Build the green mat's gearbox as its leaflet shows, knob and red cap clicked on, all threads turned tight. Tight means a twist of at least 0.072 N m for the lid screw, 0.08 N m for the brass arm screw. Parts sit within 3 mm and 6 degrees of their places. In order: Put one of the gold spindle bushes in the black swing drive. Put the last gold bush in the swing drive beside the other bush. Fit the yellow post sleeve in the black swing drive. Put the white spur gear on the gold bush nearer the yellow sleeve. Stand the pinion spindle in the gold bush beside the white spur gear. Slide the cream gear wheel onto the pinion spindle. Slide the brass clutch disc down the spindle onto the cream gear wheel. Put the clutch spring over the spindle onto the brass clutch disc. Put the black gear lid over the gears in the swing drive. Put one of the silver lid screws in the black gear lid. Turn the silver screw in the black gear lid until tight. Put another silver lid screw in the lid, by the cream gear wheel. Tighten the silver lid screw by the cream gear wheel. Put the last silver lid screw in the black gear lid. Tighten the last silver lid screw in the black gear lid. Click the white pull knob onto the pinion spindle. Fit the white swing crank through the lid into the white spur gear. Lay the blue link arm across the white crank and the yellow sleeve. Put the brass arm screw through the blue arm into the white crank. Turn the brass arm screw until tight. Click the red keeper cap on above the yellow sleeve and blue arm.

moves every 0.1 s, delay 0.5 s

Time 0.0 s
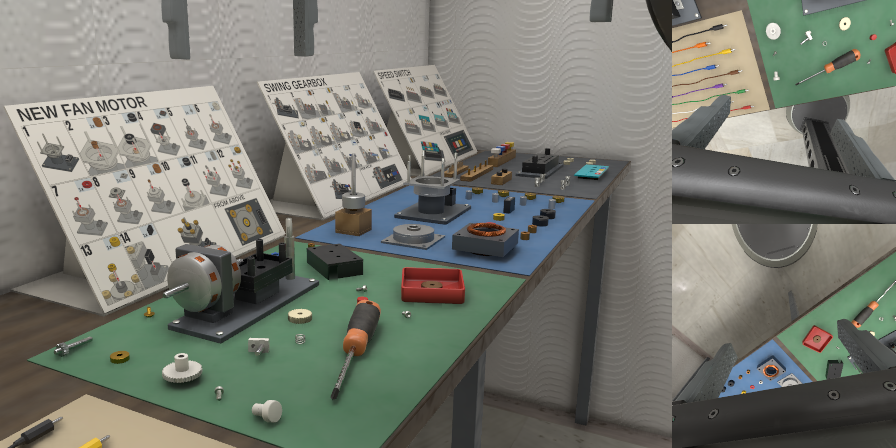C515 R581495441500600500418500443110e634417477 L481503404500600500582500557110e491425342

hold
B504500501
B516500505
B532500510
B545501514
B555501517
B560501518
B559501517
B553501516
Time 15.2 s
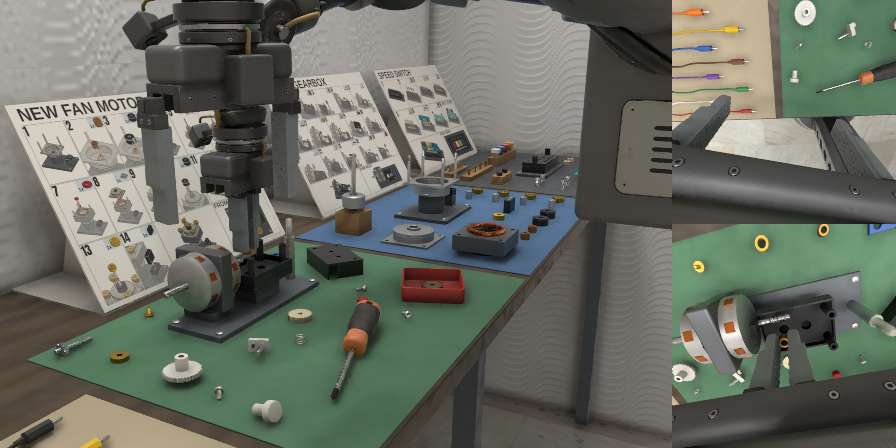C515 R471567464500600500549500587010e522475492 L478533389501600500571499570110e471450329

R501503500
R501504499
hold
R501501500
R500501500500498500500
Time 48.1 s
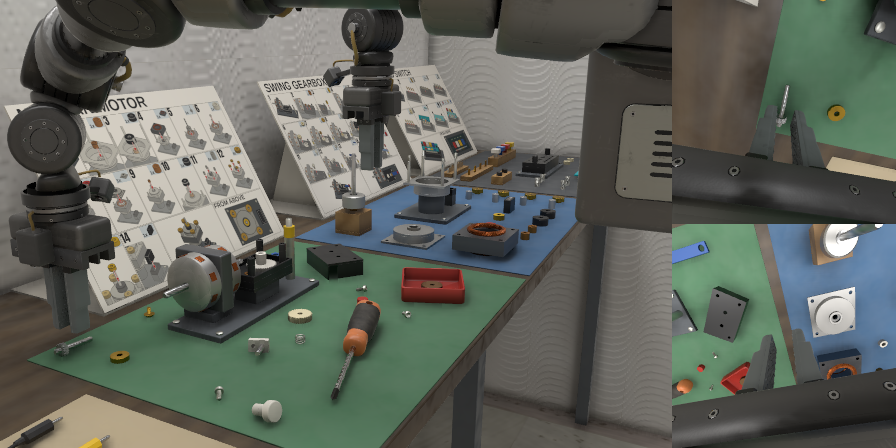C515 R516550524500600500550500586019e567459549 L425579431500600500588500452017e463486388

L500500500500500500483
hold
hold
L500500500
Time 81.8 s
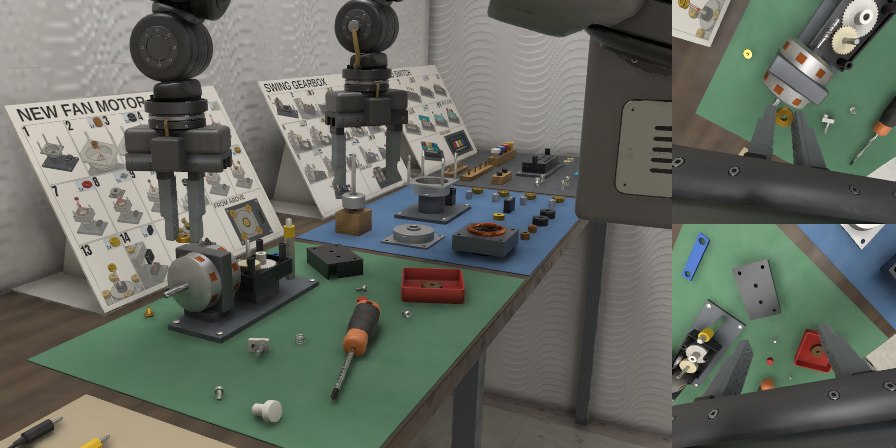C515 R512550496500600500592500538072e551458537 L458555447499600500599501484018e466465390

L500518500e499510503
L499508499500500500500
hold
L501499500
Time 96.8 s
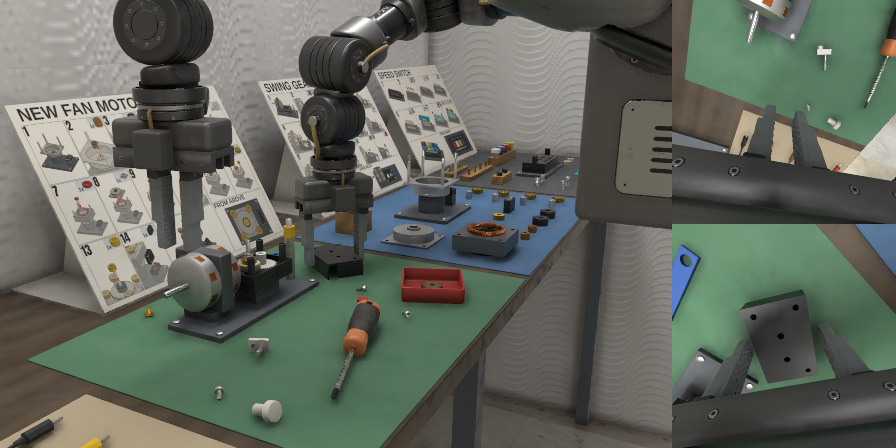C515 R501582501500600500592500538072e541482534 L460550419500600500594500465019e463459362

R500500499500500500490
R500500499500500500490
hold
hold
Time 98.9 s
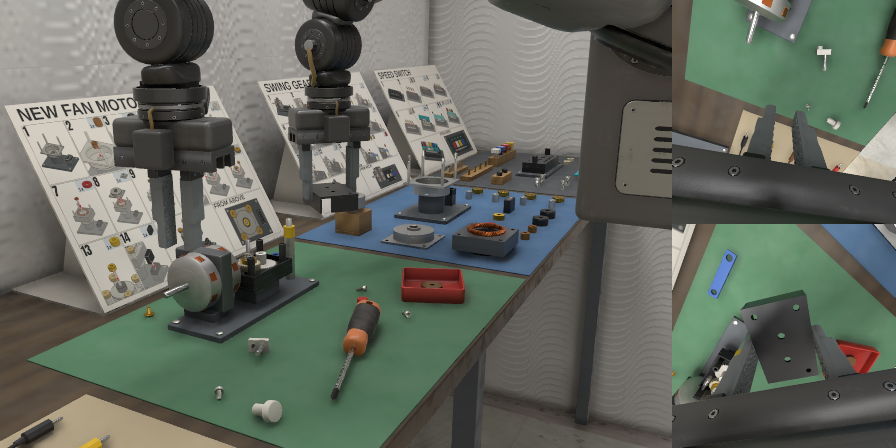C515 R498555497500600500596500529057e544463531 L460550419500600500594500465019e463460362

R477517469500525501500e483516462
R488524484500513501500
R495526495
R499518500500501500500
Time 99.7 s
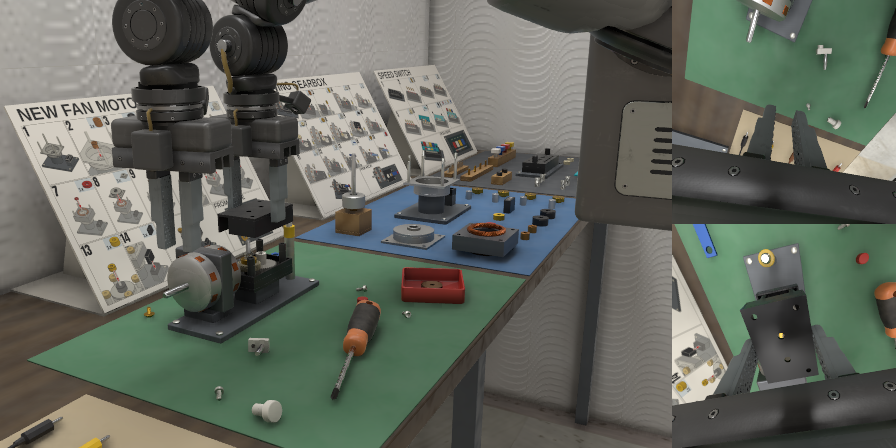C515 R475557467500600500587500450057e525467497 L460550418500600500594500465019e463460362

R501501500
R500503500
R500504500
R500504500
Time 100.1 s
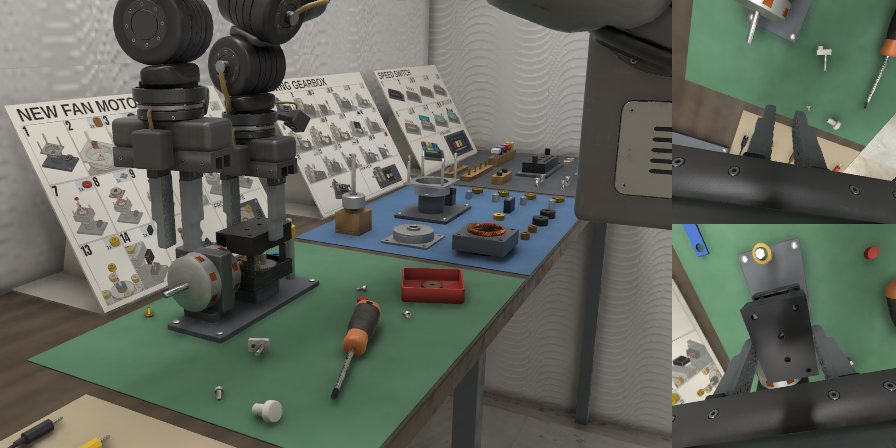C515 R474562467500600500586500449057e524471497 L460550419500600500594500465019e463460362

R501504500
R501504500
R500505500
R500505500
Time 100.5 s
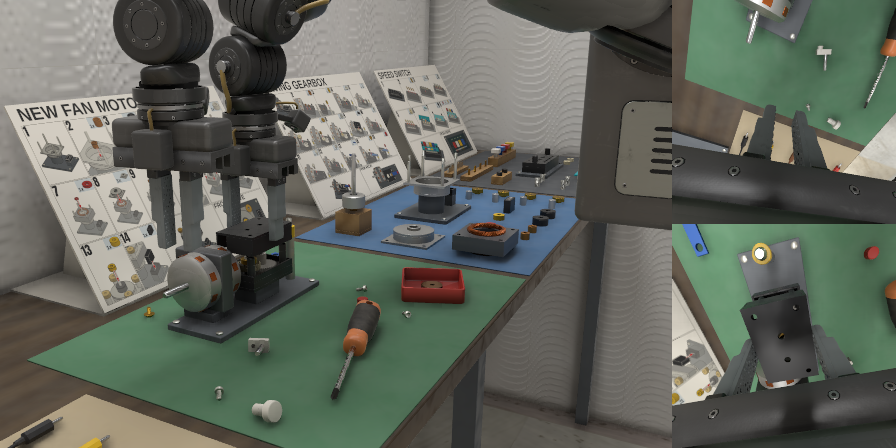C515 R474562467500600500586500450057e524471497 L460550419500600500594500465019e463460362

R500506500
R500506500
R500506500
R500506500
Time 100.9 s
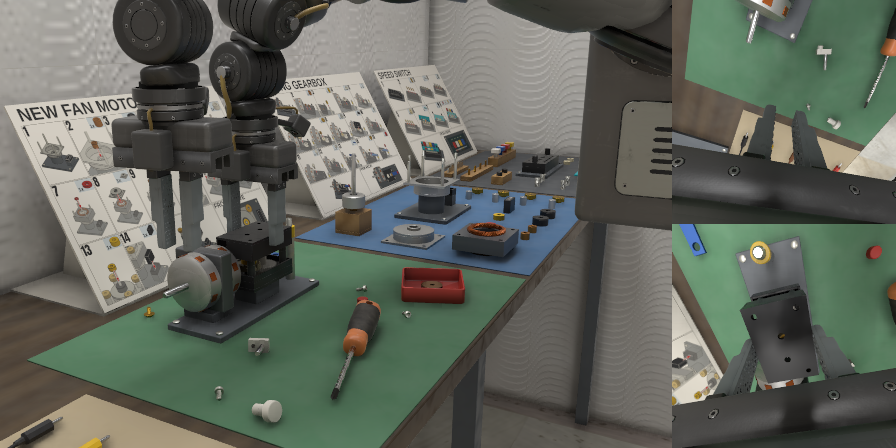C515 R474564467500600500586500450057e524472497 L460550419500600500594500465019e463460362

R500506500
R500505500
R501503500
hold
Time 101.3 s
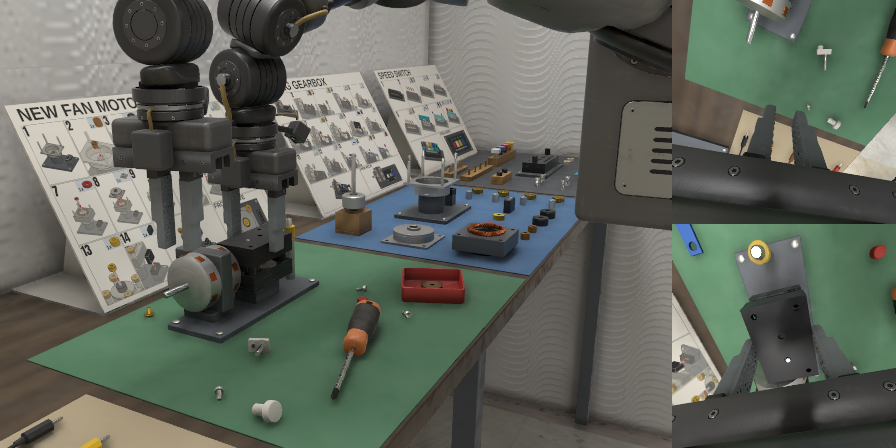C515 R474566467500600500586500450057e523474497 L460550419500600500594500465019e463460362

hold
R500500500
hold
R500500499500500500510
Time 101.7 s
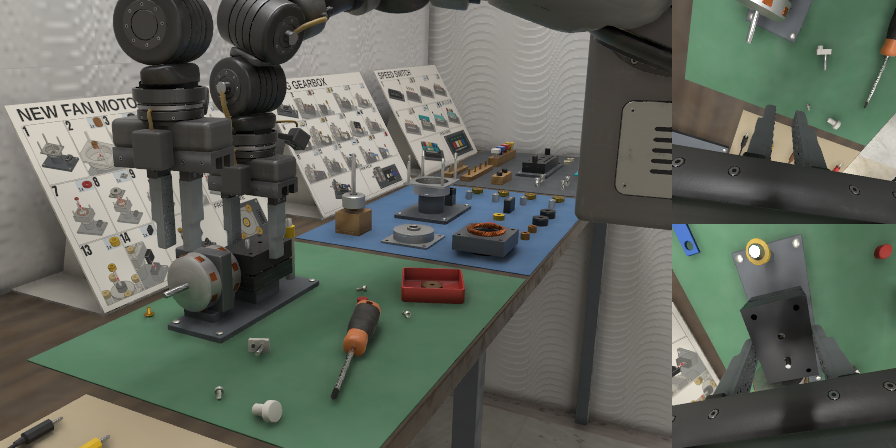C515 R474568467500600500586500450057e523475497 L460550419500600500594500465019e463460362

R500500500500500500508
hold
R500500500
hold
hold
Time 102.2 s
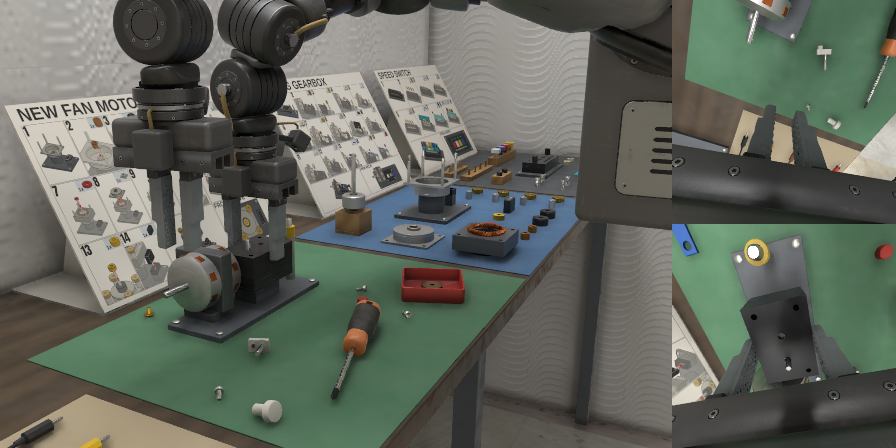C515 R474568467500600500586500450057e523476497 L460550419500600500594500465019e463460362

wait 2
R500493500
R500485500
R501473500
R504468500500499500460
R511471498500495500460
R521483495500490500460
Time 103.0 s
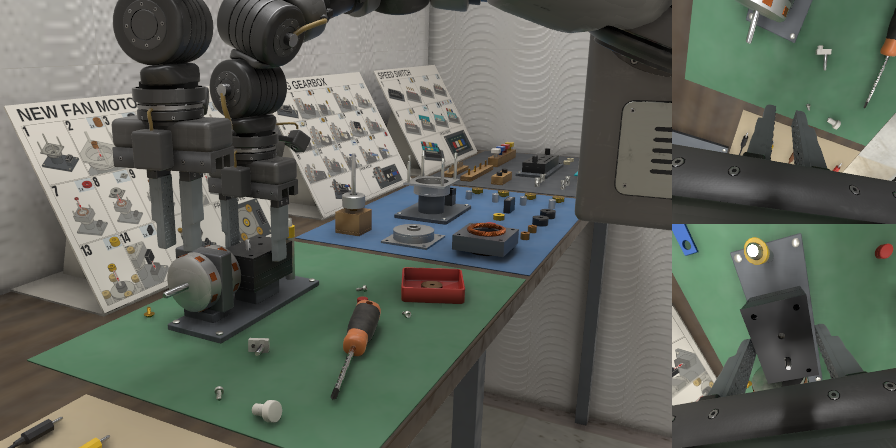C515 R474569467500600500586500450065e523476497 L460550419500600500594500465019e463460362

R535499493500483500462e508489518
R545512491500478500500e508495521
R552521489500475499500e506502519
R555525488500474499500e503508514
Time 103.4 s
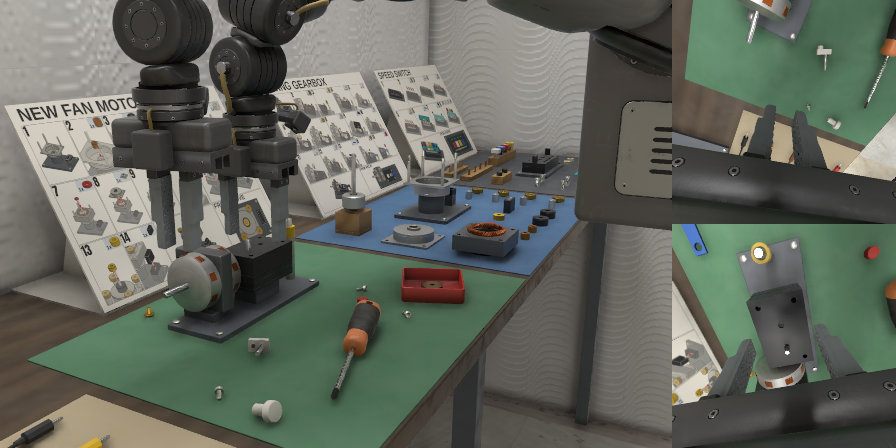C515 R474560467500600500587500450065e524470498 L460550419500600500594500465019e463460362

R556527487500473499500e501511511
R556527487500473500500e499513506
R553525487499474500500e498513502
R549523489500476499500
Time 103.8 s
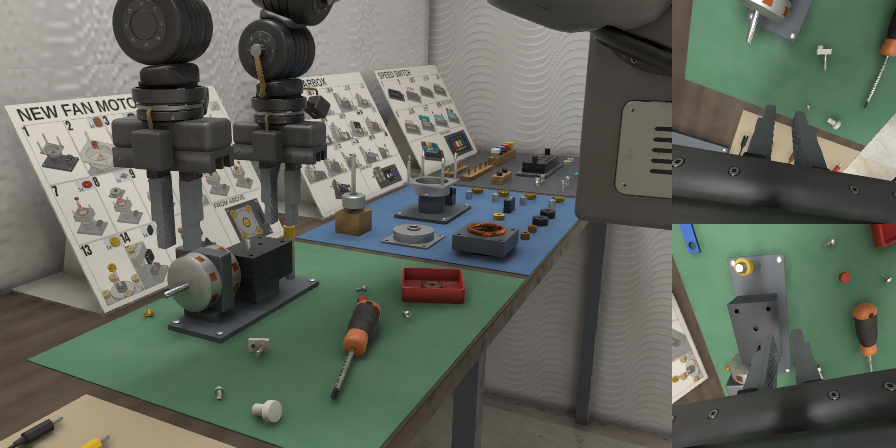C515 R486558464499600500595501467016e527465504 L460550419500600500594500465019e463460362

R537517492500482499500
R525512494500488499500
R512506497
R505502499500498500500
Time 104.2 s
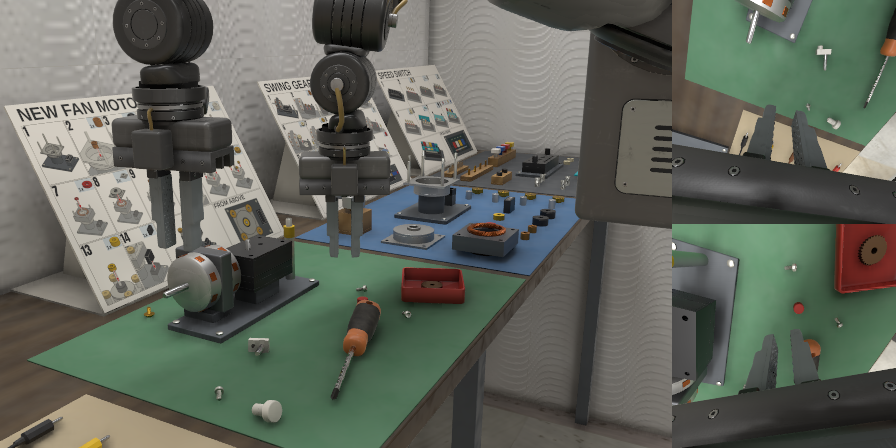C515 R506568459500600501600500502016e528469508 L460550419500600500594500465019e462459362

hold
hold
hold
R499512500500497500500
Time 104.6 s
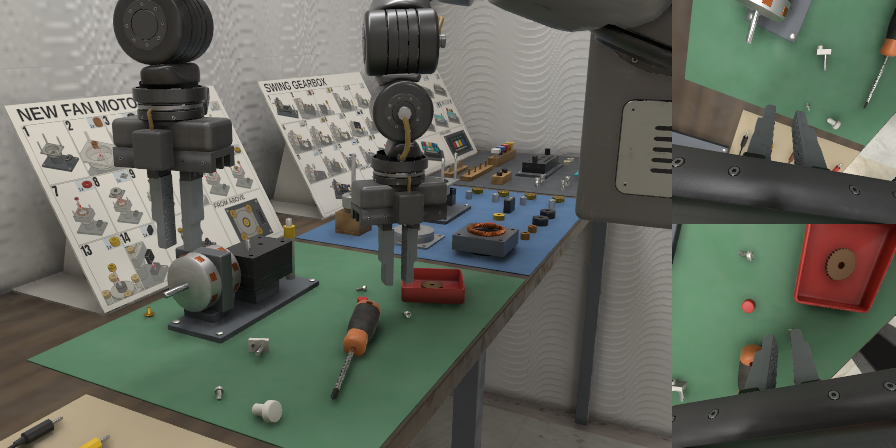C515 R521575456500600500596500527016e527473507 L460550419500600500594500465019e463459362

R499523500500494500500
R500527500
R500521500
R500512500
hold
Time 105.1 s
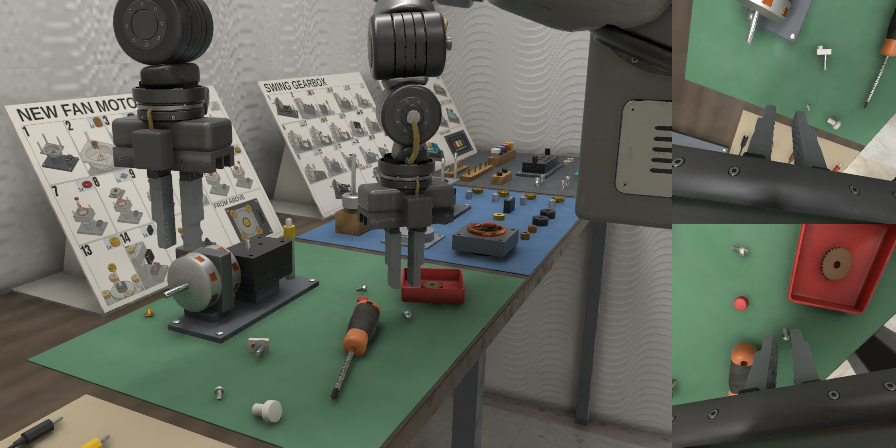C515 R522575455500600500596500529016e526474507 L460550419500600500594500465019e463459362

hold
R500500500500500500484
hold
hold
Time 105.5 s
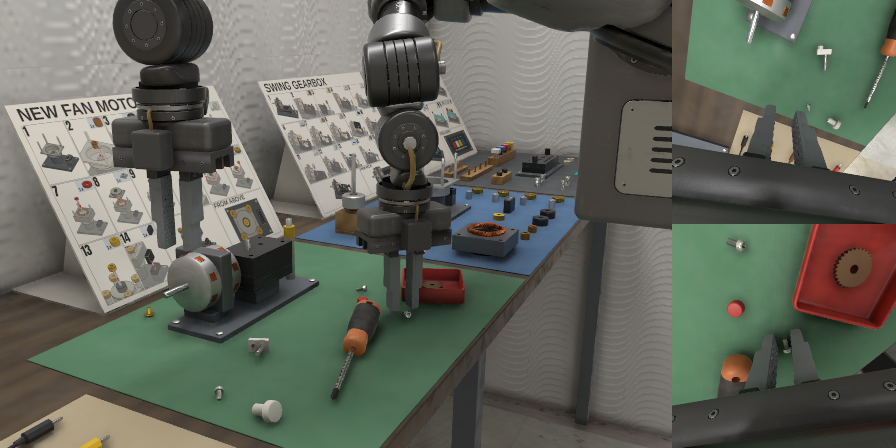C515 R522584455500600500594500534016e525481506 L460550419500600500594500465019e463459362

hold
hold
hold
R494486502497504502500 L503497505503501499500
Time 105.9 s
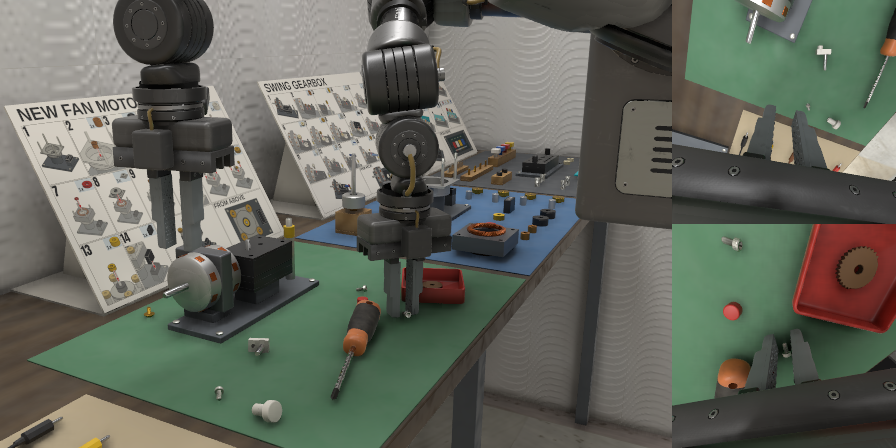C515 R522585455500600500594500534016e525482506 L460550419500600500594500465019e463459362

R487472504494508505500 L508495513506502498500
R476460509488515509500 L517490526512503497500
R469457512484521511500e529479551 L525486537517505497500
R463455515480525511500e537482559 L530481547521506497500
R462454514478525510500 L532479551523507497500
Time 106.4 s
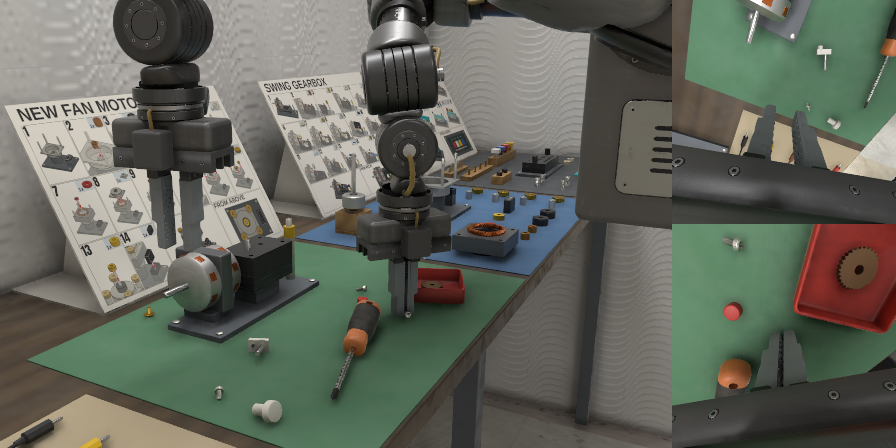C515 R522585455500600500594500534002e525482506 L460550419500600500594500465019e463459362

R462454514477524509500 L533478552525507497500
R462454514476523509500 L533478552525506497500e496513496
R463456514476522507500 L532479549524506497500e496514499
R467460513477519505500 L529480545522505498500e496515503
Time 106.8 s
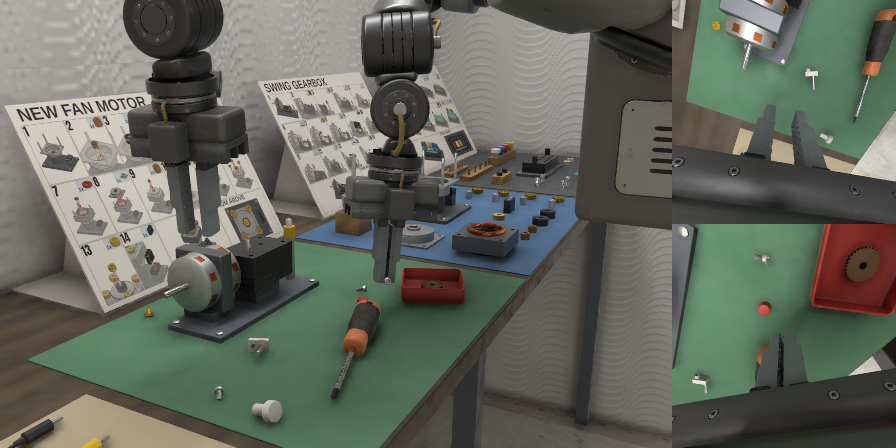C515 R514573458489599489598512516002e532475519 L466547427503599513592502461019e462460359

R475469510482514503500 L522485534517504499500e496514502
R484479506488509502500 L514489523512503499500e498509503
R492490502 L507494511507502499500e499506500
R497496500498501501500
